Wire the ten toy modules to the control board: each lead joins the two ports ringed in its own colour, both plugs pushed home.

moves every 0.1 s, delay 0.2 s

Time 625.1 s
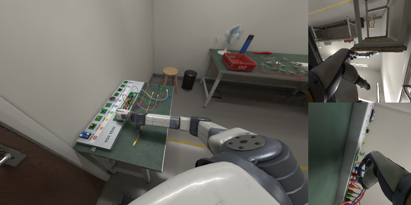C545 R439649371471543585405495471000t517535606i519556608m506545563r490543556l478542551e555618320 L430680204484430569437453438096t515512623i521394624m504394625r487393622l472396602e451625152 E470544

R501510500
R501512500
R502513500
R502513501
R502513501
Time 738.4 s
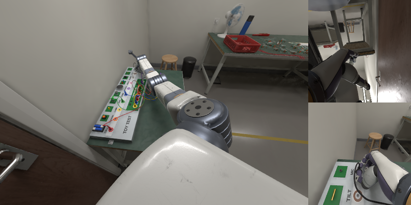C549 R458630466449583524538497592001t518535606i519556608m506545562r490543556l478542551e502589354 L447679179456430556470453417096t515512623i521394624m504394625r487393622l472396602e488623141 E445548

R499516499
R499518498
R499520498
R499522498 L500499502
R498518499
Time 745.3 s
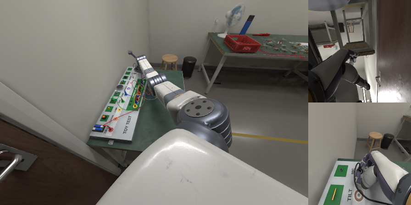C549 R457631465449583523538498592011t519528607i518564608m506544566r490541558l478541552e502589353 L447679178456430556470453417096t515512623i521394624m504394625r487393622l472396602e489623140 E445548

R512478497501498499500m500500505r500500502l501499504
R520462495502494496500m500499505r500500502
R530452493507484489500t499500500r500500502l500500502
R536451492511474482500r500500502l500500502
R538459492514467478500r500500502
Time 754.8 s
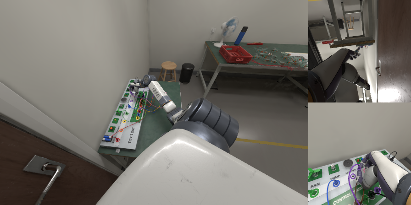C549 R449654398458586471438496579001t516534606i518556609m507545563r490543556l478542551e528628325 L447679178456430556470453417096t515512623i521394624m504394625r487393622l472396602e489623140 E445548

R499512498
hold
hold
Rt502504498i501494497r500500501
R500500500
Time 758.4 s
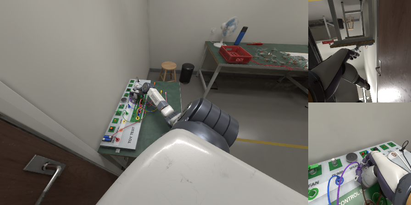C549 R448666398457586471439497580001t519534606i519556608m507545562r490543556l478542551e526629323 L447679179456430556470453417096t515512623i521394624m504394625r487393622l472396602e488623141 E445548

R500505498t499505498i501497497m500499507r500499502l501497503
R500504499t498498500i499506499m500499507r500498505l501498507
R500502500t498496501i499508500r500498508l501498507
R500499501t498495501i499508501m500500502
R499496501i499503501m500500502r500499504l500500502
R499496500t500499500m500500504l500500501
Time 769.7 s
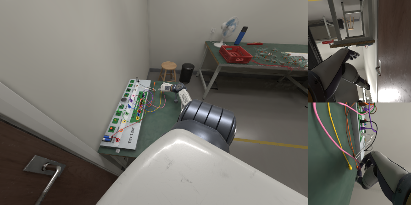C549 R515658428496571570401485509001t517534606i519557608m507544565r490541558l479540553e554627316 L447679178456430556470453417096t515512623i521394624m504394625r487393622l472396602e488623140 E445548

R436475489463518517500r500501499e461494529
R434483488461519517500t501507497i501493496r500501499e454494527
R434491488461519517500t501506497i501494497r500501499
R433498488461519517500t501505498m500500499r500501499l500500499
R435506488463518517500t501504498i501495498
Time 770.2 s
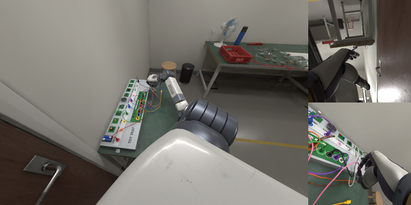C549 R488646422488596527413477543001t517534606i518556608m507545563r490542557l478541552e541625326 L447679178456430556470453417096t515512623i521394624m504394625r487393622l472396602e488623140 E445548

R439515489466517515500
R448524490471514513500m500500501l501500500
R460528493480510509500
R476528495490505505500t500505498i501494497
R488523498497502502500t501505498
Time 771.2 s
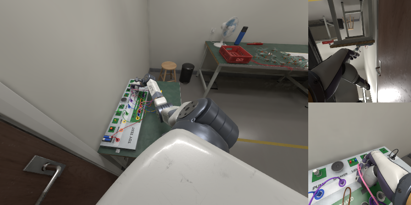C549 R450660413458586470438497579001t517534606i519556608m507545563r490543556l478542551e513621333 L447679178456430556470453417096t515512623i521394624m504394625r487393622l472396602e488623140 E445548

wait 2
R501505500499501500500i501494497
R501510501t501509496i502491495
R501512501
R500509501r500500499l500500499
R501506500m500500499
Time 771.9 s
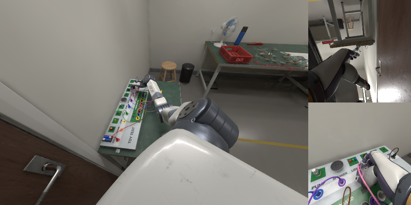C549 R450662413458586470439497579001t517534606i519556608m507545563r490543557l478542552e513621333 L447679178456430556470453417096t515512623i521394624m504394625r487393622l472396602e488623140 E445548

R501505500
R501505500
R501506501
R501505500t501511495i500489494
Rt501513493i501487492
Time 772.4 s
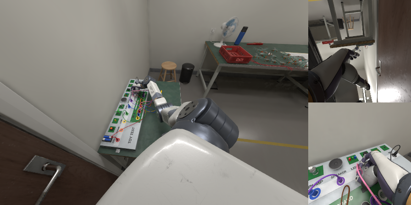C549 R450665414457586470439497579001t518535606i520556608m507545563r490543556l478542551e512621333 L447679178456430556470453417096t515512623i521394624m504394625r487393622l472396602e488623140 E445548

Rt502515492i503486491
Rt502517491i504484490
Rt502518489i504483488
Rt502519489i504482488
hold
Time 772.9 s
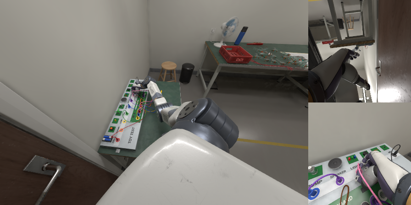C549 R451665414457586471439497579001t518535606i518556608m507545562r490543556l478542551e512621333 L447679178456430556470453417096t515512623i521394624m504394625r487393622l472396602e488623140 E445548

R500503499t503523485i505478484
R500504499t503524484i505477483
R500506498
R500508498i505477482
R500509498
R500511497
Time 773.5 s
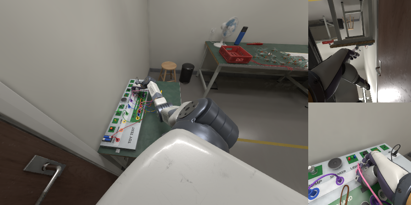C549 R451665414457586471439497579001t518535607i519556609m507545562r490543556l478542551e512621333 L447679178456430556470453417096t515512623i521394624m504394625r487393622l472396602e488623141 E445548

R500513497
R500515496
R500516496
R499515496
R499516495
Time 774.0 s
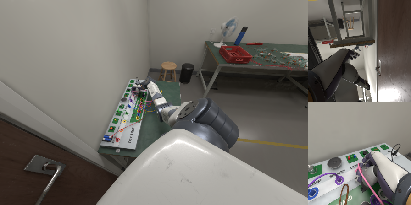C549 R451667414457585471439496579001t518535606i519556608m507545562r490543556l478542551e512621333 L447679178456430556470453417096t515512623i521394624m504394625r487393622l472396602e488623141 E445548

hold
hold
R499509497
R499503498
R499500499
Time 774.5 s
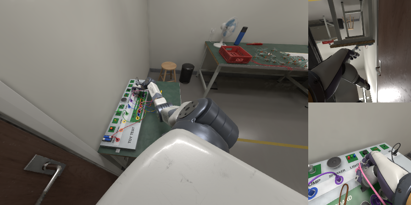C549 R451667415456585472440496580001t519535606i519556608m507545562r490543556l478542551e512621334 L447679179456430556470453417096t515512623i521394624m504394625r487393622l472396602e488623141 E445548

R499497499
R499497499
R499497499t503525483
hold
hold
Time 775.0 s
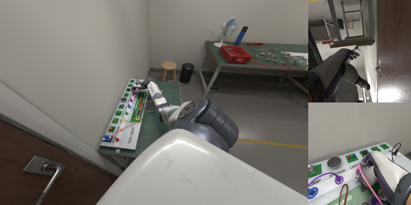C549 R451666414458586470439498579001t518535607i519556609m507545562r490543556l478542551e512621333 L447679178456430556470453417096t515512623i521394624m504394625r487393622l472396602e488623140 E445548

Rt503522485i505478484m500500501r499500501l500500501
R499499499t501513492i502489491m500499505r499500503l501499503
Rt500500498i500503497m500499506r500498508l501498507
R499500499t499494501i498508499m500498508r500499506l501499504
R499499500t499492502i496509500m499500509r500499503
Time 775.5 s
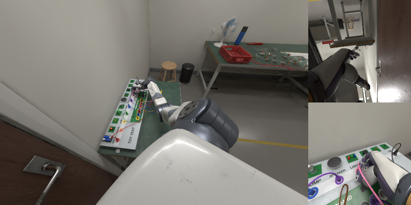C549 R451667414458586470439498579000t518535606i522557608m507544567r490542560l478540554e512621333 L447679178456430556470453417096t515512623i521394624m504394625r487393622l472396602e488623140 E445548

R500498501t500493501r500500502l500500502
R501496502t500498499i499502500m500501504r500500502
R505490503500500499500t500501499r500500502
R512476506501499499500i500499500l500500501
R522461510504497498500r500499501
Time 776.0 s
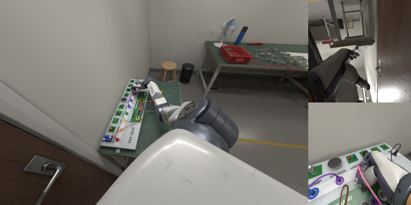C549 R451665414458586470439497579012t517528607i518566608m506544576r490541565l478540558e512621333 L447679178456430556470453417096t515512623i521394624m504394625r487393622l472396602e488623140 E445548

R535449514510492495500m500500499r500499501
R545448514516487490500e526490513
R555455516523481486500m500500498l501499501
R561467516527477484500
R566483516530475482500
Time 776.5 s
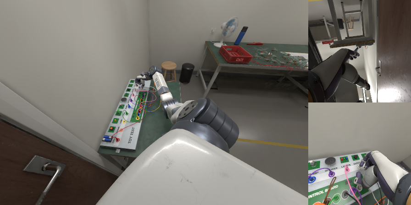C549 R466646420469593480429492570010t517529607i518565608m506544575r490540566l478540559e521618337 L447679178456430556470453417096t515512623i521394624m504394625r487393622l472396602e488623140 E445548

R568497516531474481500
R566515515531474482500
R562529514529475483500
R553541512525480486500
R541546509519485489500
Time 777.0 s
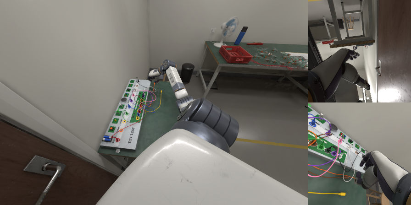C549 R499643429499597523405492530010t517529607i518565608m506544574r490540566l479539560e541615338 L447679178456430556470453417096t515512623i521394624m504394625r487393622l472396602e488623140 E445548

R526544506511491493500
R514535503
R506522502
R502512500
R500504500501500500500
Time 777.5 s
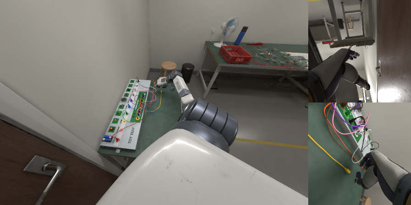C549 R515662433505590544401500511010t517529607i518565608m506544574r490540566l479539560e549617332 L447679178456430556470453417096t515512623i521394624m504394625r487393622l472396602e488623140 E445548

hold
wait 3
R500499500
R500497503502500500500e505497501
R500494506504499499500e516491503
R499493506506499499500e528483504
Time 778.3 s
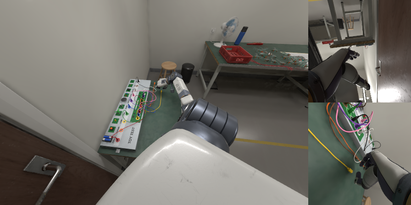C549 R515663433505589545401500511010t517529607i518565608m506544574r490540566l479539560e549618332 L447679178456430556470453417096t515512623i521394624m504394625r487393622l472396602e488623140 E445548

R498495504506499500500e535476505
R499500499505499501500e535473505
R500505495e530473505
R501508494501501500500e521478504
R501506495e512486503
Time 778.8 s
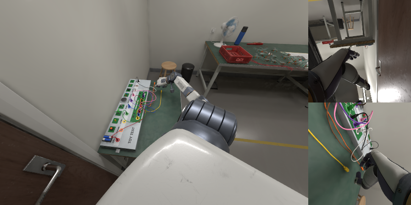C549 R514661435505585553400500509010t517529607i518565608m506544574r490540566l479539560e564607334 L447679178456430556470453417096t515512623i521394624m504394625r487393622l472396602e488623140 E445548

R501503498
hold
hold
hold
R499504500503500501500
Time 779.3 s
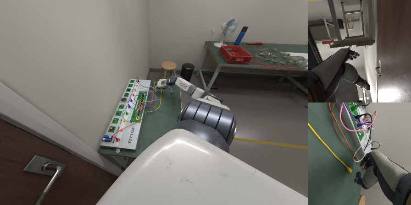C549 R515663433506585553401500511010t517529607i518565608m506544574r490540566l479539560e567603335 L447679178456430556470453417096t515512623i521394624m504394625r487393622l472396602e488623140 E445548

R500509501508500502500
R500515501518500503500
R501517502525501504500
R501523501523501503500
R501525502516501502500
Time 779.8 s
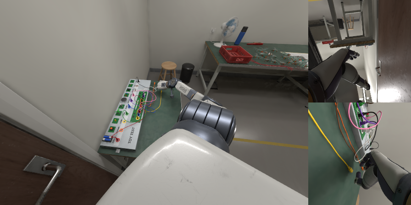C549 R514667434503573569401494510010t517529607i518565608m506544574r490540566l479539560e566612328 L447679178456430556470453417096t515512623i521394624m504394625r487393622l472396602e488623140 E445548

R500521501508500501500
R500512500
R500504500501500500500
hold
hold
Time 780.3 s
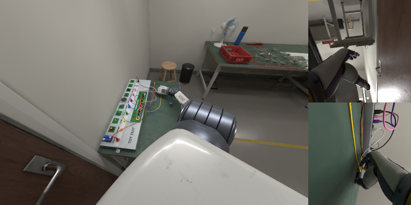C549 R515674435502562579401491510010t516530606i518565608m506544574r490540566l479539560e558622322 L447679178456430556470453417096t515512623i521394624m504394625r487393622l472396602e488623140 E445548

Rt502499500
hold
Rt502504500i501495500
Rt501504501
Ri500495500
Rt501503500i500495500
Ri500495500
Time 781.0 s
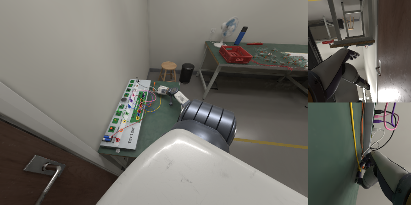C549 R515675435502561579401491510005t516532606i518560608m506544574r490540566l479539560e558622322 L447679178456430556470453417096t515512623i521394624m504394625r487393622l472396602e488623140 E445548

Rt502499500i501495500
Rt501500500i500498499
Rt502504498i501496497m500500498r500501498l500501498
Rt502508496i502493495m500500497r500500497l501500497
Rt502508496m500500497r500500497l501500497
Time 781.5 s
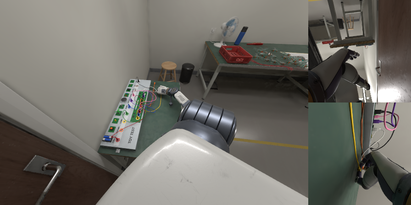C549 R515674435502561579401491510002t516533606i519556608m506544574r490540566l479539560e558622322 L447679178456430556470453417096t515512623i521394624m504394625r487393622l472396602e488623140 E445548

R500500499t501509496i501491495m500500497r500500497l501500497
R499497499t501509496m500500497r500500497
R497485496499500500500m500500497r500500497l500500498
R491467489498501501500t501506497i501493496m500500497r500500497l500500498
R483459480495502503500t501504498i501495498m500500497l500501498e539474501
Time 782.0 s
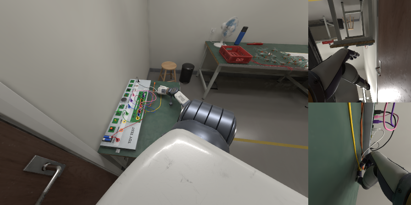C549 R514673435502562578401491510001t517534606i518556608m507544568r490540561l479539555e560621321 L447679178456430556470453417096t515512623i521394624m504394625r487393622l472396602e488623140 E445548

R477463473491503505500m500500497r500501498l500501498e523489494
R475470471487505506500e505506487
R473472469484507508500m500501498r500501499l500501499e494516483
R467472461481509510500e488519484
R461473452477511511500e483521485
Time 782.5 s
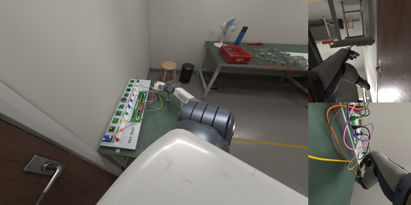C549 R504656422501574568403486518001t517534606i519556608m507544564r490541558l478541552e569618318 L447679178456430556470453417096t515512623i521394624m504394625r487393622l472396602e488623140 E445548

R458476447475512512500r500501499e478521487
R456481447474512513500i501494497e474520489
R455486446473512513500t500506497i501493496r499501499e471520489
R455490446473511513500t500507497r499501499l500501499e469520489
R455493446474511513500t501508496i502492495e467520486
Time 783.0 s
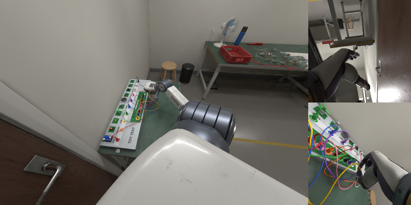C549 R483647397494594534412479543001t517534606i518556608m507545563r490542557l478541552e558628311 L447679178456430556470453417096t515512623i521394624m504394625r487393622l472396602e488623140 E445548

R455497445474511513500t501505497i502494496m500500499r500501499e465520482
R454500444473511513500t501504498i501495497
R455504446474511513500
R455509446474511513500m500500501
R457514448475510512500r500500501e478512470
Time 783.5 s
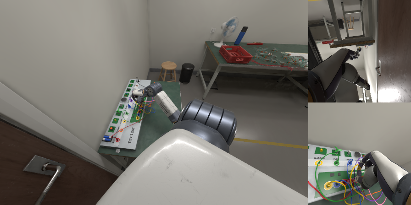C549 R461645369475597495427485566001t517534606i519556608m507545563r490543556l478542551e542637302 L447679178456430556470453417096t515512623i521394624m504394625r487393622l472396602e488623140 E445548

R462520453478509510500e497505480
R470525462484507507500e509501488
R480528474491504505500t501505498i501494497l501499501e508501488
R489523486t501504498r500500499e504501490
R495516494499500501500e504500496
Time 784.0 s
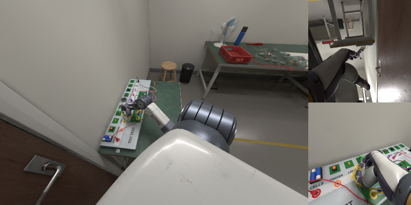C549 R443655347458586470438497579001t517534606i519556608m507545564r490543557l478542551e538640292 L447679178456430556470453417096t515512623i521394624m504394625r487393622l472396602e488623140 E445548

R498508498e505499502
Re504499503
hold
hold
hold
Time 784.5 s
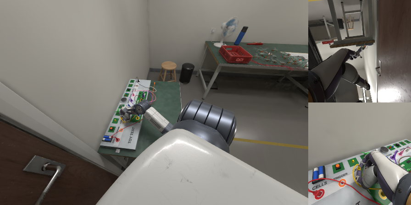C549 R442659346458585470438497579001t518534606i519556608m507545564r490543556l479541552e539640291 L447679178456430556470453417096t515512623i521394624m504394625r487393622l472396602e488623140 E445548

hold
R500504501500501499500t500505498r500500501
R500507501t501508496i502491495
R500509500t501509496r500501500
R500509500501500500500m500500499l500501499
R500508500i501491495
R500507500
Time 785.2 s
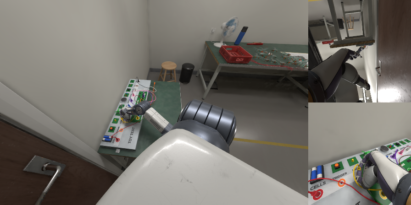C549 R442662346458586470439498579001t517534606i519556608m507545564r490543557l479541552e540640290 L447679178456430556470453417096t515512623i521394624m504394625r487393622l472396602e488623140 E445548

R501506500
R501505500
R502505501
R502506501t501511494i502489493r500500499
Rt502513493i503487492
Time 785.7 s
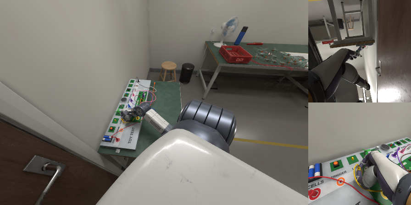C549 R442664346458586471439497579001t517534607i519556608m507545563r490543557l478542551e540640290 L447679178456430556470453417096t515512623i521394624m504394625r487393622l472396602e488623140 E445548

Rt501515492i502485491
Rt501516491i502484490
Rt502518490i504482489
Rt502519489i503482488
R501504499t503523485i505478484
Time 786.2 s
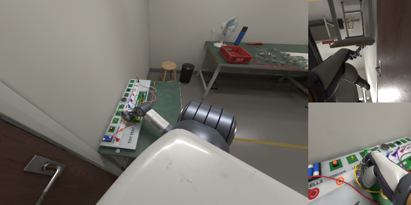C549 R442665347458586471439497579001t518534606i519556608m507545563r490543556l478542551e540640290 L447679178456430556470453417096t515512623i521394624m504394625r487393622l472396602e488623140 E445548

R501506499t503524484i505477483
R501507499
R501509499
R501511499
R501512498
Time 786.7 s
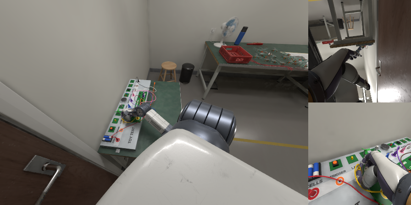C549 R442665347457586471439496579001t518534606i519556608m507545563r490543556l478542551e540640290 L447679178456430556470453417096t515512623i521394624m504394625r487393622l472396602e488623141 E445548

R501511498
R501513497
R501515497
R500516497
R500517497
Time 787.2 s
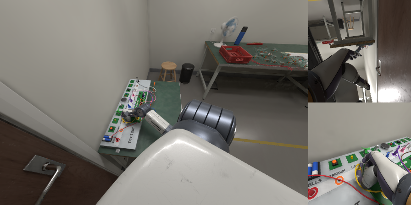C549 R442667347457586472439496579001t518535606i519556608m507545563r490543556l478542551e540640290 L447679178456430556470453417096t515512623i521394624m504394625r487393622l472396602e488623141 E445548

hold
hold
R499510498
R499504498
R499500499
R499498499
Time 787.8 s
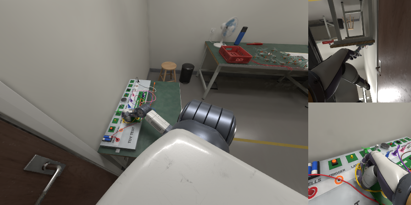C549 R442667347457586472439496579001t519535605i519556609m507545563r490543556l478542551e540640290 L447679179456430556470453417096t515512623i521394624m504394625r487393622l472396602e488623141 E445548

R499497499t502524484i505476481
hold
hold
R499499499
Rt502518489i504482486m500500503r500499502l500499501
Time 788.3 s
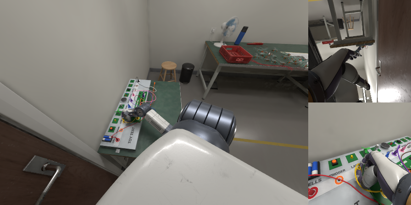C549 R443666346458586471439497579000t518535607i519556609m507545563r490543556l478542551e541640290 L447679178456430556470453417096t515512623i521394624m504394625r487393622l472396602e488623140 E445548

R499500499t500506496i501496494m500499506r500499504l501498505
Rt499495501i499507498m500499510r500496507l501497506
Rt499494500i499509499m499500509r500498507l501498506
R499499501t500493501i499509500m499500508
R501496502t500497500i499506500r500500502
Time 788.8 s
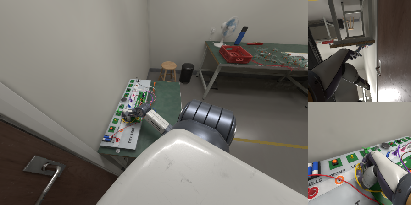C549 R442666346458586471439497579003t518533606i518560607m507543571r490540562l479539556e541640290 L447679178456430556470453417096t515512623i521394624m504394625r487393622l472396602e488623140 E445548

R503492504r500500502l500500501
R509479510l500500501
R514466518500501499500
R520454529501504497500i500499501m500500499
R524450539501506494500
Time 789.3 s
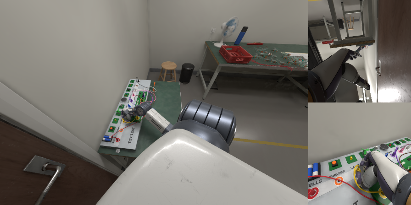C549 R444661349458586471439497579012t518529606i517567607m506543577r490540566l479539559e542639294 L447679178456430556470453417096t515512623i521394624m504394625r487393622l472396602e488623140 E445548

R527452547502508492500i500498500m500500499
R528457551503509491500m500500498
R528462554503511490500i500498500
R529466556503512489500
R529471558504512488500i500499500
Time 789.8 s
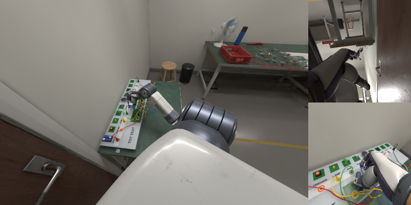C549 R455641367464590477447500585011t518529606i517566608m506543575r490540566l479539559e542634309 L447679178456430556470453417096t515512623i521394624m504394625r487393622l472396602e488623140 E445548

R530474559504512488500
R530478560504512488500
R531480561504513488500
R531483561504513488500
R531486562504513488500
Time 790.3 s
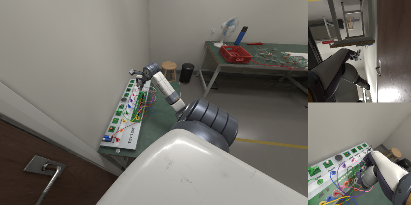C549 R472626398480597489467504594010t518529606i517565608m506543574r490540566l479539559e541620333 L447679178456430556470453417096t515512623i521394624m504394625r487393622l472396602e488623140 E445548

R531489562505513487500
R530492562505513487500
R528496558504512488500
R525500551504510490500
R519506538503507493500
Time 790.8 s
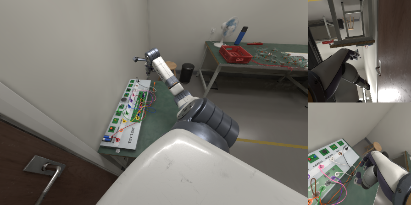C549 R488620428499600497490503599010t518529606i517565608m506543574r490540566l479539559e537605347 L447679178456430556470453417096t515512623i521394624m504394625r487393622l472396602e488623140 E445548

R513511527
R506511514
R501508506
R499504501501500500500
hold
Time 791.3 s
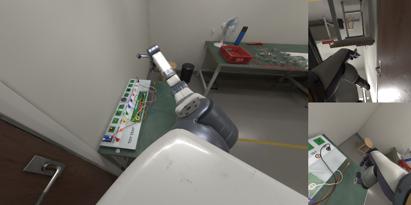C549 R496623443507600499498501600010t518529606i517565608m506543574r490540566l479539559e533600350 L447679178456430556470453417096t515512623i521394624m504394625r487393622l472396602e488623140 E445548

hold
hold
R500502500 L500502500
R500507500e500507500 L500506500e500506500
R500514500e499515500 L500513500e501513499
R499521500e499522500 L500520500e501521499
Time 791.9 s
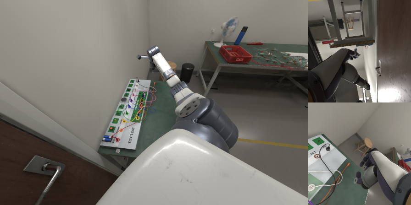C549 R496624443507600500498500600010t518529606i517565608m506543574r490540566l479539559e534601350 L447679178456430556470453417096t515512623i521394624m504394625r487393622l472396602e488624140 E445548

R499526500e500525499 L500526500e498526502
R500529500e501526499 L500530500e494529504
R500527500e501525499 L500528501e496527502
R500525500e500525499 L500526501e498525501
R500524500e500524500 L500524500e500524500
